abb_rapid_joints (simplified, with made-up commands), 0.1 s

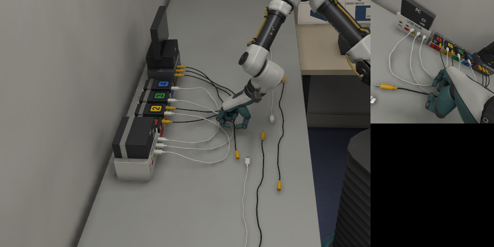R joints -7 130 121 -111 45 -75, 453 -350 873, 8 11 -99, 76 -65 0, 7, tips 17 31 107, 18 63 108, 7 43 74, -10 41 66, -22 39 60. Torso joints 193. Base. Camera 975 690 1815, -26 -74 -62, -92 39 -8
MoveAbsJ [-6.7,130.2,121.3,-111.5,44.7,-75.5], v10, fine, tool0;
g_MoveTo 7.4;
Set_thumb [17.0,31.0,106.6];
Set_index [17.8,63.3,107.9];
Set_middle [6.5,43.5,73.8];
Set_ring [-10.2,40.5,66.3];
Set_little [-21.7,39.1,59.7];
Set_torso [192.8];
Set_base [0.0,0.0,0.0];

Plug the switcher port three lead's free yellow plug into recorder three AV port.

MoveAbsJ [-6.5,129.7,121.3,-111.5,45.0,-75.8], v20, fine, tool0;
g_MoveTo 7.5;
Set_thumb [17.2,31.5,106.6];
Set_index [17.8,62.5,107.6];
Set_middle [6.5,43.5,73.1];
Set_ring [-10.2,40.6,66.1];
Set_little [-21.0,39.1,59.6];
Set_base [-1.7,-1.7,0.5];
